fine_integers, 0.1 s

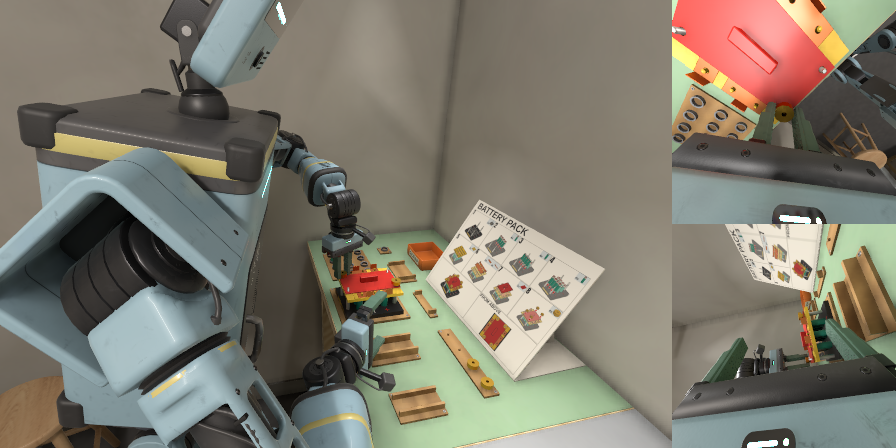R 328 62 129, 61 79 0, 1 -1 -100, 110. L 271 317 97, -1 1 -100, -82 -58 0, 25. Base. Camera 182 -563 633, 7 91 -40, 100 -8 0
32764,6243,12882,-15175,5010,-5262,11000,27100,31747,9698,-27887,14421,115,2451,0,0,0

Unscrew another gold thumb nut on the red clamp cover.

32785,6211,12895,-15170,5012,-5260,11000,27162,31573,9689,-30518,7385,-72,1527,-3,-3,-1
